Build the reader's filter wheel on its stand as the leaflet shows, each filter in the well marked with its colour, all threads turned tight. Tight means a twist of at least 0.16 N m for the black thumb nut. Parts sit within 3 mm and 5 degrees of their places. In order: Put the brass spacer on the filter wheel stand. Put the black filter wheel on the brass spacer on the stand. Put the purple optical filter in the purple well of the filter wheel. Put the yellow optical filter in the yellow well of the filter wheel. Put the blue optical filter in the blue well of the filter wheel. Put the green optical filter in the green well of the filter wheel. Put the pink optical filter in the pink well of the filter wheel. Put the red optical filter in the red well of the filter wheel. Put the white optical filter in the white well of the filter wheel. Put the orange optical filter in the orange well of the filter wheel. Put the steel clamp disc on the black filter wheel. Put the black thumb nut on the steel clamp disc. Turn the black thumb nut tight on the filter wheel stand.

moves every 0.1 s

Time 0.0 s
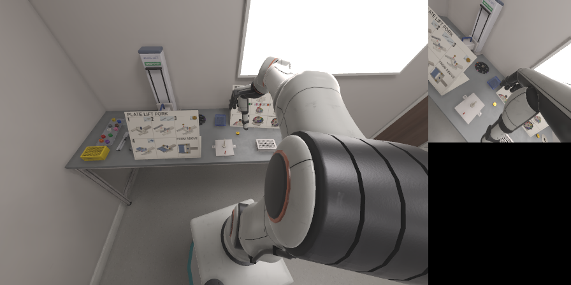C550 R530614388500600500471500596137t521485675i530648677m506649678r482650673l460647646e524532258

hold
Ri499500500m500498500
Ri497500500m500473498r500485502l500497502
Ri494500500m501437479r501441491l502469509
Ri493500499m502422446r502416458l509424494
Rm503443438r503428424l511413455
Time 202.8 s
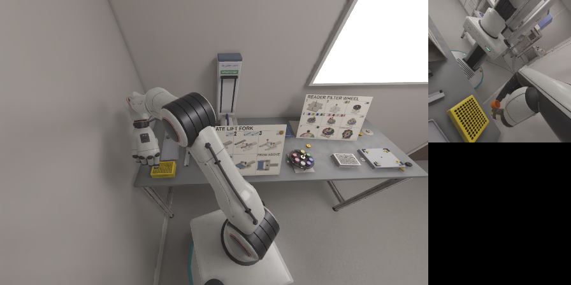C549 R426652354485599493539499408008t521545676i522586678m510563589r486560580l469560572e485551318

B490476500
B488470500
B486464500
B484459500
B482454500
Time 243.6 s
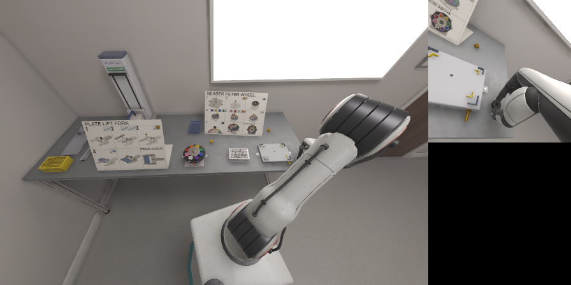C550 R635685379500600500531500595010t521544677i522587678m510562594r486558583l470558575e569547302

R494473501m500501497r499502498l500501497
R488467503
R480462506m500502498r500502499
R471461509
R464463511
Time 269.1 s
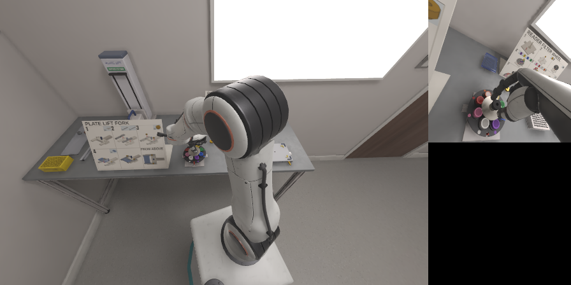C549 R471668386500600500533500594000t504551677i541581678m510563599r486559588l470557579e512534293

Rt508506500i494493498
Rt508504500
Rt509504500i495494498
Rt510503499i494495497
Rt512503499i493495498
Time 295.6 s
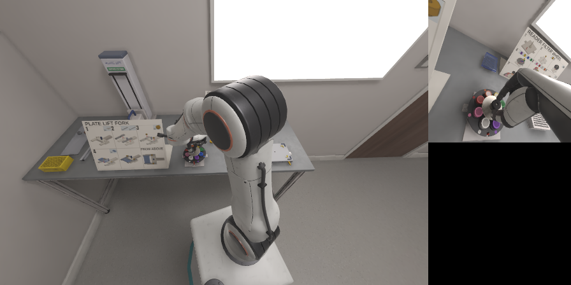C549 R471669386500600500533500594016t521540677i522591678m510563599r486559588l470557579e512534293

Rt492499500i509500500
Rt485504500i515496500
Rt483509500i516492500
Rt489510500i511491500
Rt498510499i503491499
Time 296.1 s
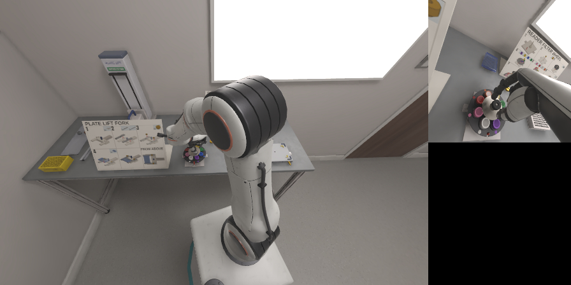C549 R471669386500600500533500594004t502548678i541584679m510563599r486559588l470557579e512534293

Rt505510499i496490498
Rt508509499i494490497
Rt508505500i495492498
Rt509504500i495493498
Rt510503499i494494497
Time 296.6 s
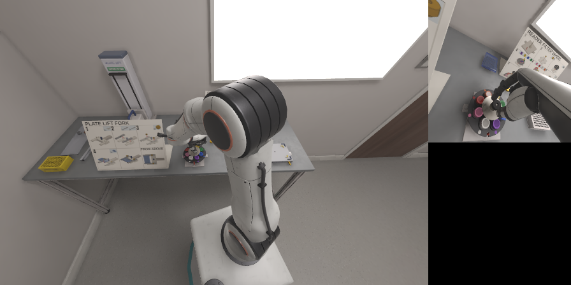C549 R471669386500600500533500594001t506551677i538583679m510563599r486559588l470557579e512534293

Rt510503499i492494497
Rt512503499i492494497
Rt512504498i492493497
Rt512506498i492492497
Rt510507498i493492497
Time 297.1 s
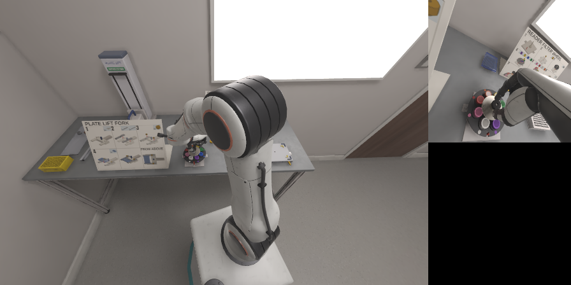C549 R471669386501600500533500594010t517544677i526588679m510563599r486559588l470557579e512534293

Rt508508498i495491497
Rt504498500i497501500
Rt504495500i499503500
R501499499t503495500i501504500
Rt495498499i506502499
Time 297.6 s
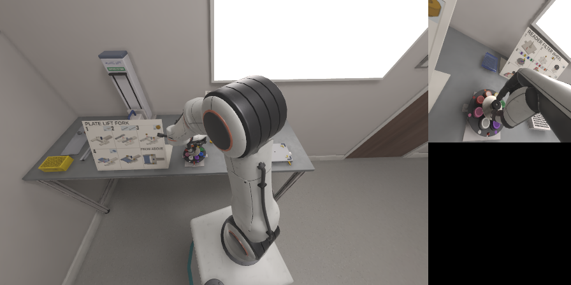C549 R471669386500600500533500594017t521539677i523591679m510563599r486559588l470557579e512534293

Rt487502500i513498500
Rt482508500i516493500
Rt485509500i513491500
Rt494510500i505491499
Rt503510499i498491498
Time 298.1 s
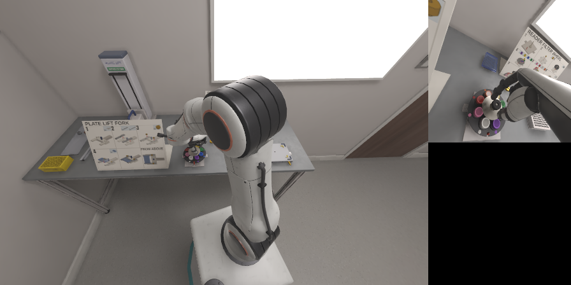C549 R471669386500600500533500594003t502549677i541582678m510563599r486559588l470557579e512534294

Rt508510499i495490498
Rt509506500i495492498
Rt507503500i495493498
Rt508503500i494494498
Rt510502499i493495497
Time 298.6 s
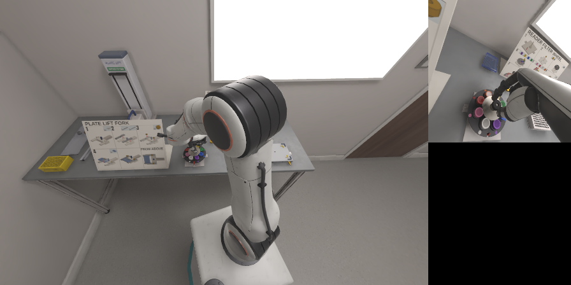C549 R471669386500600500533500595000t505551677i537583679m510563599r486559588l470557579e512534293

Rt512502499i492495497
Rt514502499i492495497
Rt515503499i492494497
Rt515504499i493492497
Rt514504499i495492497
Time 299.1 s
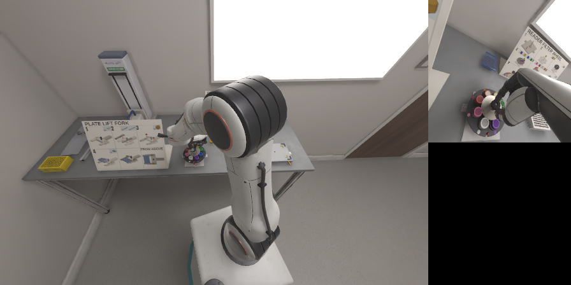C549 R472669386501600500533500595005t511548676i525587678m510563599r486559588l470557579e512534293

Rt511504500i497492498
Rt511499500i499497499
Rt510493501i499503500
Rt510491501i500505500
hold
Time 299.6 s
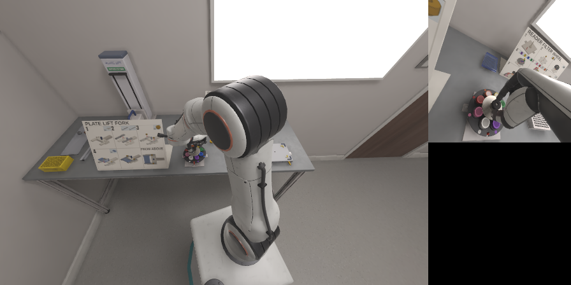C549 R471669386500600500533500595015t521541677i523591678m510563599r486559588l470557579e512534293

Ri500502500
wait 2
Rm500500501
Rt500501500i499501500m499498505r500500503l500499502
Rm499498506r499500503
Rt500502500i499498500m499499505r499498505l500499505
Rt500505500i500495500
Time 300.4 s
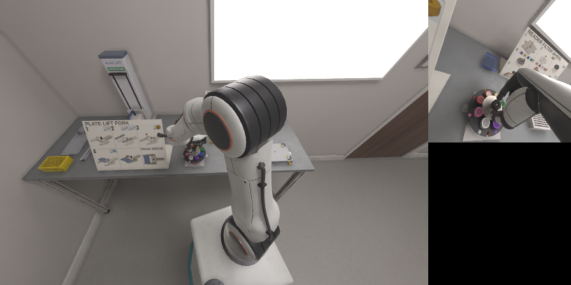C549 R471669386500600500533500594016t522540677i522593678m509561604r486558591l470556582e512534294

Rt500505500i500494500r500499503
Rt499505500i500494500m500500501
Rt500503499i500496499
Rt501514496i502485495m500500497r500500497l501500497
Rt502525492i504475491m500499495r500500496
Rt503529490i505471489r500500496l501501496
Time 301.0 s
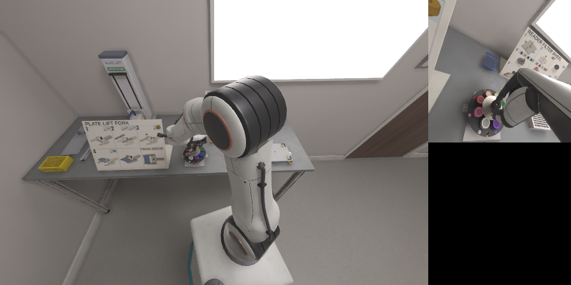C549 R471669386501600500533500594009t521544676i522587678m509562603r486557591l470556582e512534294

Rt503530490i505471489m500500495r500500496l501501496
Ri505471489m500500495r500500496
Rr500501496l501501497
Rm500500496r500501496l500501497
Rm500500496r500501496l500501497
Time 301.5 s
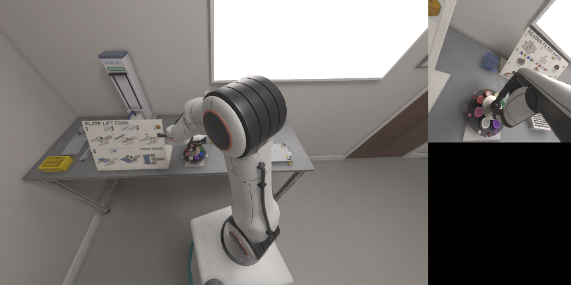C549 R471669386501600500533500594009t521545676i522587678m509561596r486558586l470558577e512534294

hold
R501499500500503501500m500500496r500501496l500501497
R501499499500507501500
R501499499500509500500m500501497r499501497l500501497
R501499499500509500500m500502498r499502498
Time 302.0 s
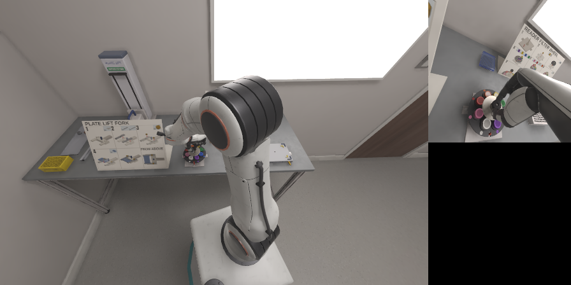C549 R471669386500600500541500591009t520545676i522587678m509562591r486559581l469559573e510534294

R501499499500509500500
R502499499500510500500
R502499499499510500500t508529490r500501500
R502499499499509500500
R502499498500507499500
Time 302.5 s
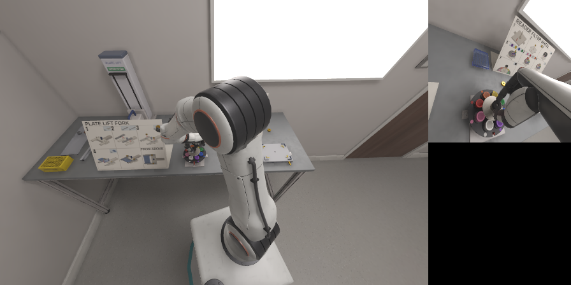C549 R471669386500600500555500583010t517545676i522587678m509564590r486560580l469559572e508536297

R502499498500505500500t511530490m500500499
R502499499500504500500
R502499499500504500500
R501499499500499500500
hold
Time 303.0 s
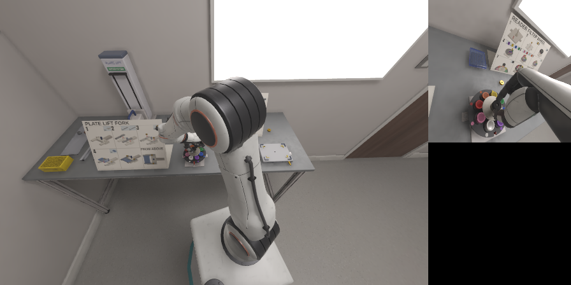C549 R471669386500600501559499581010t517545676i522587678m509564589r486561580l469559572e507536297

hold
Rt512530490
hold
Rt509522494i503480493
Rt502506499i501494499
R501498499t500499500i500501500
Rt500499500
R501497499t500498500i499502500
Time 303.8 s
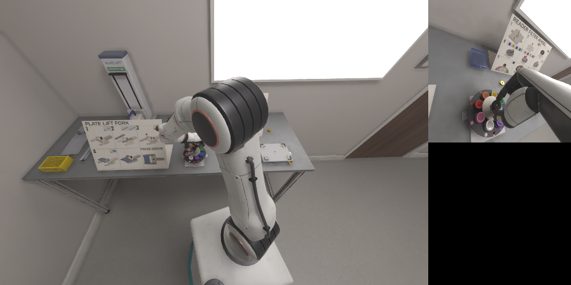C549 R471669386500600501558500581013t517542677i522589679m509564589r486561580l469559572e507536297

R501493500t500498500i499502500
R501489499t501494500i499506500m500500503r500499502l500499502
R501484498t503490500i500511499m500499507r500499505l501498505
R501479496t504486500i500515499m500496508r500498505l500498504
R501475491t503489500m499499509r500498509l501498507
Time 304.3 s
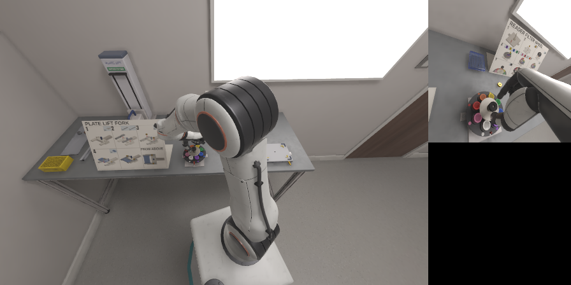C549 R471662386500600501558499581028t519532677i522600678m510562595r486559584l469557576e510534293

R502473485m499500509
R502470483m499501508r500500505l501500504
R502471485m500500505r500500503l500500502
R501476488r500500503l500500502
R501483490l500500502
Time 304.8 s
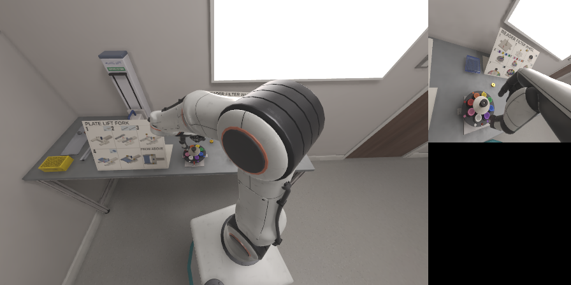C549 R471647378500600501558499581037t521526677i522607678m509561605r486558592l469556582e519531283

R501489491l501500502
R501491491
R501492493r500499501l501499501
R502492496
R501495498
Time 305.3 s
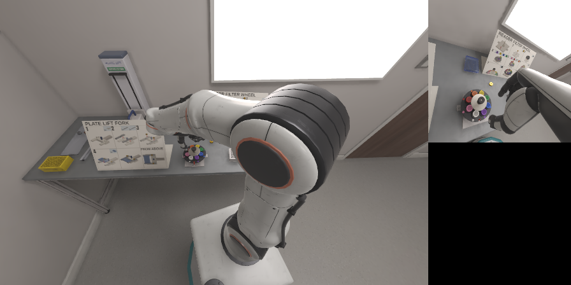C549 R472642374500600501558499581037t521526677i522607678m509562605r486557594l470556584e522530279

hold
hold
hold
hold
hold
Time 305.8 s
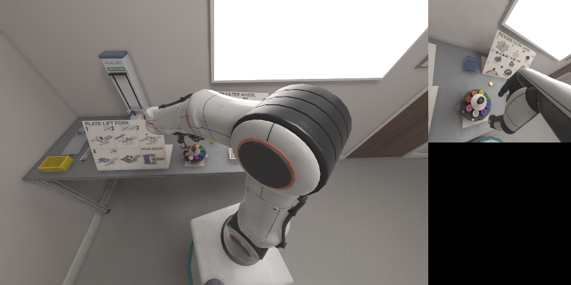C549 R471641374500600501558499581037t521526677i522607678m509562605r486557594l470555584e522530279

hold
hold
hold
hold
hold
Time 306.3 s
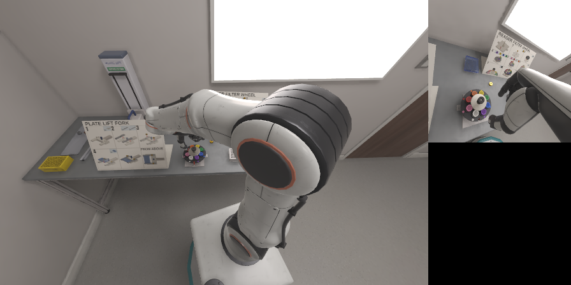C549 R471641374500600501558499581037t521526677i522607678m509562605r486557594l470555584e522530279

done
